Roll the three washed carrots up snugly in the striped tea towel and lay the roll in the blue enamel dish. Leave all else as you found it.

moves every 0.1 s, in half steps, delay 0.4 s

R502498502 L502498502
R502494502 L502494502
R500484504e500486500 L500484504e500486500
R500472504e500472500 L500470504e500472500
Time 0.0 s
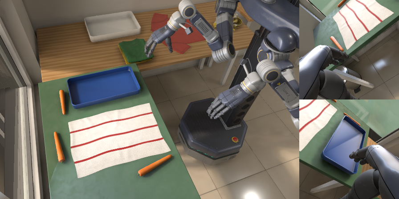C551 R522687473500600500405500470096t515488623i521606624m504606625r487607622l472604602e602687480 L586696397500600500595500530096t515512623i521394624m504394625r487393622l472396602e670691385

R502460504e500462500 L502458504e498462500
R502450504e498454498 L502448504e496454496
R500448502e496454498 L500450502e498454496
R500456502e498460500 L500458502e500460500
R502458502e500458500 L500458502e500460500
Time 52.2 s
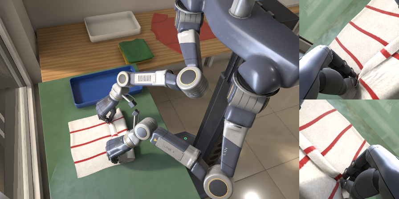C551 R463733404498600498414498450000t516534623i521547625m504544624r487547621l472549609e546649390 L477733362498600499599502512000t515460624i521449626m504451626r487453621l473450609e567690318

R500482502t500497501i500503501e494484497 L500480502t500505500i500500499m500499500
R500462502t500498500i500501500m500501500r500504500l500504500e495470494 L500462502i500499500m500499500r500496500l500496500e487486487
R506456503499494506500t500496500i500503500m500504500r500506500l500506500e516484496 L507456505497504506500t500504500i500496500m500496500r500494500l500494500e496486486
R517462506498488516500e540510502 L515460510492510515500i500496500
R531472507498486522500e559526507 L526472515488514517500
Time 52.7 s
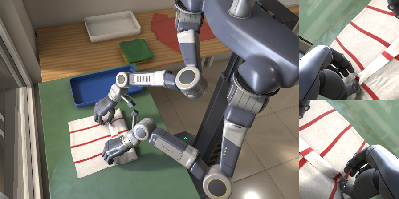C551 R461733403498600498414497449021t515529624i521565625m504565625r488563622l472565609e545649390 L476733361498600499599502512021t515471624i521434625m504434625r488437622l472435609e566690318

R539482508498488522500l500501500 L534482520486514520500
R543494507496488523500 L537492524488514519500
R543502509496486523500 L537502526488514517500
R529504509498490516500 L526504519491508513500
R511502505
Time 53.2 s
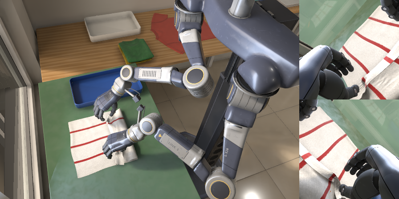C551 R464723404488599497418488444029t515525624i521569625m504569626r488570622l472572609e553648390 L478723363489599494599512505029t515475624i521431625m504431625r488430622l472428609e569688315

L500500504500502500500
hold
hold
Lt508497501i500493501m500498501
Lt533481496i501477500m500483504r499492502l499498500
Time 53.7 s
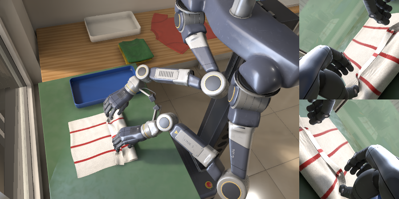C551 R472723405472596493427474437030t515524624i521569625m504569626r488570622l472572609e569659396 L485723367474596487597526495030t515476624i521431625m504430625r488430622l472428609e578690315

Lt549461482i503450491m500460502r498477502l497490500
Lt543445465i505442479m500431485r496448492l491468492
Lt514440456i505452473m500436474r496438478l490459482
Lt491455466i503474479r497455479l492466481
Lt486476481r499480486
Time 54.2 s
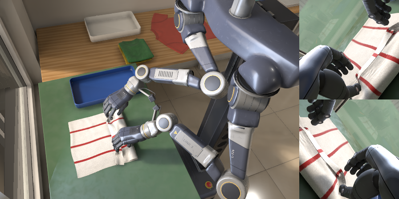C551 R472723405473596493427475437030t515524624i521569625m504569626r488570622l472572609e569659396 L485723367474596488597525494032t526472625i521422626m504426627r488428622l472428609e578689315

Lt490492496i500496496m501495495r500492492l499492493
L502500502t495497499r500495494l499495494
Rt508503500i500507501m500502500
Rt533518496i502530499m500516503r499508502l500502500
Rt549538482i503550490m500540502r498523502l496513499
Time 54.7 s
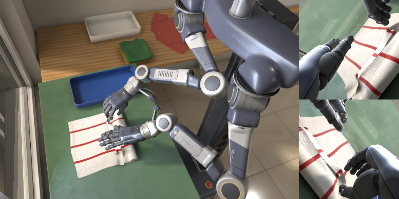C551 R472723405473596493427475437030t515524624i521569625m504569626r488570622l472572609e569659396 L485723367474596488597525494030t560399576i527358598m504349604r483360603l461382591e578689315

Rt543555466i505557478m500569485r496553492l491530493
Rt514560456i504545473m500564475r496562478l490538485 Lt501500500
Rt490546464i503525481r497544479l493534480
Rt488524480i501510490m501515487r499520486l496521484 Lt501500500
Rt492509492i500503496m501505495r500509491 Lt499500500
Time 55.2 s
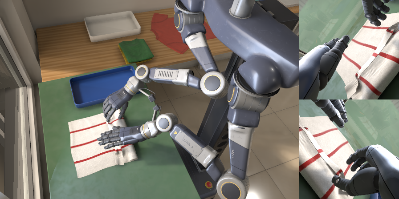C551 R472723405473596493427475437038t547540621i523597625m504587629r487579624l471576609e569659396 L485723367474596488597525494029t555396575i527356597m505347602r483355597l460377585e578689315

Rt496504498m500503497l499504495
R504528504i500501499e499514506 L502526504
R509566505t498501501e502538518 L504564504
R509580507e505552526 L504578504
R509576507500498500500e503548526 L505574506
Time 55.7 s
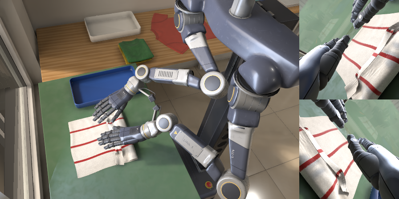C551 R472723405473596493427475437030t559602574i527642598m505651604r483641602l460621588e569659396 L485723367474596488597525494029t556396574i527356597m505347602r483355597l460377585e578689315

R507560505e500538522 L504560504
R502544504t501499500e500526516 L502544502
R483528496500500502500e487520508 L485528496500498502500
R460516488498500504500t500500501e470520501 L464518488
R446514484499500508500e462524502 L450516481498500502500
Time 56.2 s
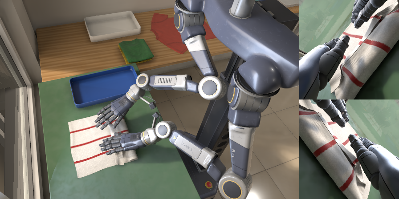C551 R474739406473596493427475436029t556604574i527643597m504653602r483645598l460622585e570668401 L486738367474596488597525494029t555396574i527356597m505347602r483355597l460377585e581692317

R439512481499500510500 L443516478495500507500t502502503
R437514481499500510500 L443516478493500509500
R440512483499500510500t501499502 L443516480493500507500t501502504e467504514
R442512482499500510500 L443516478493500507500t501502503e463502510
R440512483499500508500 L443518478495500507500e465502512
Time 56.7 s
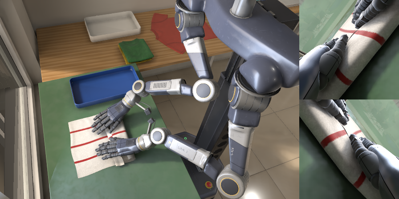C551 R467745403469595491428471437028t555605573i527643597m504653602r483645598l460622585e564675403 L479745365472595489596528495028t554394572i527356597m505347602r483355597l460377585e579694320

R438510483499500508500t498500501 L443520476494498505500t502501501e465502512
R439508481499500508500t496501500 L445518478494500505500e463500512
R458488489t497501500 L464498486495500507500t502501500e476496505
R486462498t501500500 L487470493e493494495
R521450508502500498500t503499499 L519456506498500500500t500500499
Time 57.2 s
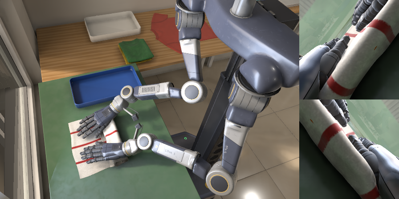C551 R450747398463592489430465438030t556603575i527643597m504653602r483645598l460622585e553680405 L463746360465593487594534494030t555397576i527356597m505347602r483355597l460377585e570694323

R554456518505500489500t502500499e531458470 L552458518501500492500t499499499
R569464524506500485500t498501499e533452470 L569464524505500487500
R571470526506500483500t495502500e531452472 L571470526506500485500t499499499
R550480519504500485500t499500500 L548480519503500488500
R519492510t502499500 L519492508
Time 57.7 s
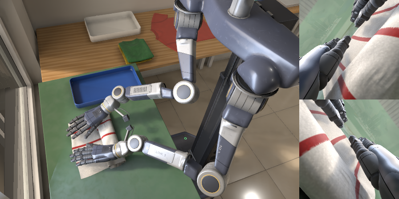C551 R443742395462592489431464438030t556604575i527643597m504653602r483645598l460622585e549677403 L456742357465592485594534494031t557398576i527356597m505347602r483355597l460377585e564691320

R502500504
L500500504
hold
R506514503 L509514505
R513536505 L515534508502502500500
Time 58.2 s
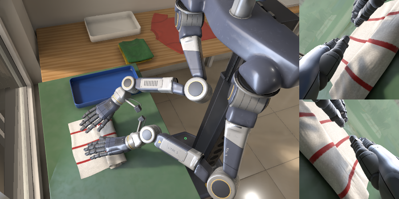C551 R458736400472596493427475436029t554604575i527643597m504653602r483645598l460622585e556668397 L470736362474596488597526495029t556396574i527356597m505347602r483355597l460377585e570690316

R511544505 L513542507
R504538504 L506538503
R485528496498500502500 L485526496
R462518488498500504500e468512506 L464520488498500500500t500500501e470496503
R448516486501500506500e460512504 L450518481496500502500t502502503e462494504
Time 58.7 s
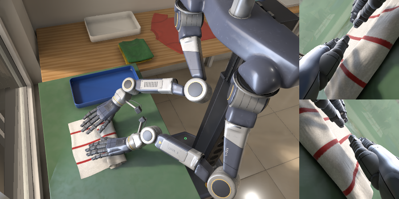C551 R459740400473596494427475436030t556604574i527643597m504653602r483645598l460622585e557670399 L472739363474596488597525494029t556396574i527356597m505347602r483355597l460377585e572691318

R444516484499500508500e463518510 L443518480495500507500e463500510
R444514484499500510500t500499503e465518512 L443518480493500507500e465502512
R446514486501500510500 L447516480493500507500t502503504e465500512
R446512486501500508500t500499502 L447518480495500507500e463498514
R444512486499502508500 L447520478494498505500t502502502e461496514
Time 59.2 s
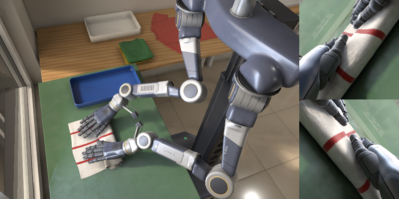C551 R452746398470595491428471437028t554605573i527643597m504653602r483645598l460622585e551675401 L465745361472595489596528494027t554394572i527356597m505347602r483355597l460377585e568692320

R444514484499502508500t501499501 L445520478494498505500t503502501
R446510484501500506500 L447518480495500507500
R463492490t502499500 L464498488
R486466498 L488472497494500505500t501500499
R517450506502500500500t500500499e517472476 L517456508498500500500t499499499
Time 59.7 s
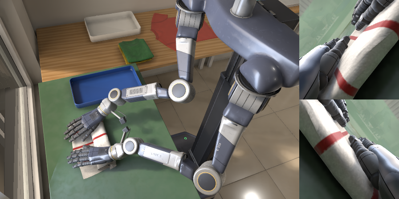C551 R437747393463592489430465438029t555604575i527643597m504653602r483645598l460622585e540678404 L450746356466593487594533494030t555397576i527357597m505347602r483355597l460377585e558689321

R550454519503500492500t500501499e529460469 L550456517501500492500t498498499
R567464523504500485500e533456468 L567464523503500488500
R567468523506500483500e529456473 L567470525504500485500e521484471
R544480519505500487500e516468482 L546480517503500490500t500500499
R517494510 L517492508501500494500t499499500
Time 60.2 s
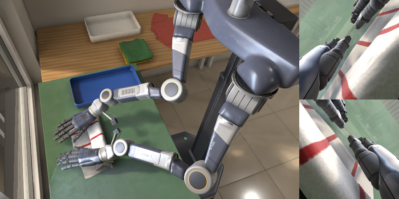C551 R430742391462592490430465438030t556603575i527643597m504653602r483645598l460622585e536675402 L443742353466593486594534493031t557398575i527357597m505347602r483355597l460377585e553687320

Lt500499500
Lt498499500
hold
hold
hold
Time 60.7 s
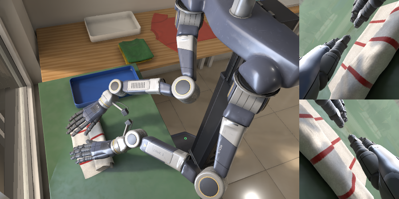C551 R444736395472596494427474437030t556604575i527643597m504653602r483645598l460622585e544667396 L457736358474596488597525494030t557397574i527357597m505347602r483355597l460377585e558684315

R502498502 L502498500
hold
L500498502
hold
hold
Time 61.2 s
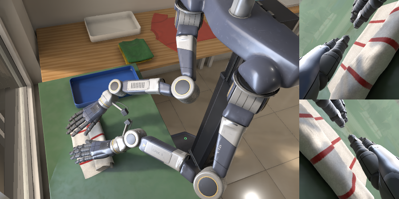C551 R444736395472596494427475437030t556604575i527643597m504653602r483645598l460622585e543666396 L457736358475596489597525494029t556396574i527357597m505347602r483355597l460377585e558684315

R504520516 L508520513
R507542525 L511542523498500502500
R506544519500500498500 L508544519
R499536506 L499536508
R479524494500500502500e477512509 L479524494
R460514486499500506500e465508508 L460514486500500502500
